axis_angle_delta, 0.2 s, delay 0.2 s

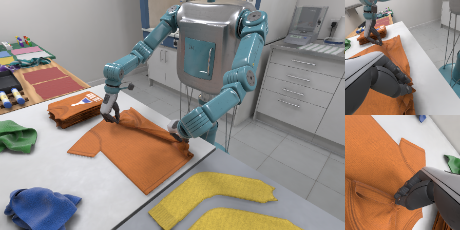R 605 -74 850, -31 -2 -95, 95 8 -31, 0, tips 14 42 124, 22 50 125, 3 49 125. L 504 254 881, -42 -7 -90, -17 98 0, 3, tips 14 -33 126, 21 -50 125, 5 -52 126. Base. Camera 941 654 1364, -58 -61 -54, -72 69 0

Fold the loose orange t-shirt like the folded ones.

right rotation: -0.91 -0.31 -0.28 0.1; thumb: 0.7 3.7 -2.1; index: -0.5 -2.7 -1.6; middle: 0.3 -1.2 -0.8
left position: -1.0 0.2 0.0; rotation: -0.18 0.97 -0.15 3.1; gripper: 0.0; thumb: 0.2 -1.6 -0.4; index: -0.1 0.7 -0.3; middle: 0.0 0.4 -0.2
base: 0.0 0.0 0.0
